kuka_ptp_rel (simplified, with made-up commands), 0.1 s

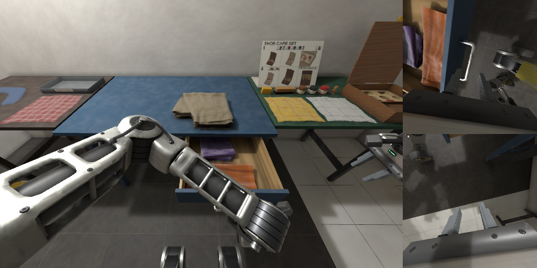R joints 93 97 -103 102 -93 76 -84, 338 -512 862, 9 0 -100, 100 0 9, 40. L joints 73 -14 -111 105 -127 90 36, 243 -112 772, 32 0 -95, -95 0 -32, 37. Torso joints 370. Base. Head 0 45. Camera 121 0 1245, 71 0 -71, 0 -100 0

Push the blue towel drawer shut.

L: PTP_REL {A1 -0.64, A2 0.16, A3 -0.99, A4 -1.20, A5 -0.79, A6 -1.21, A7 -0.46}
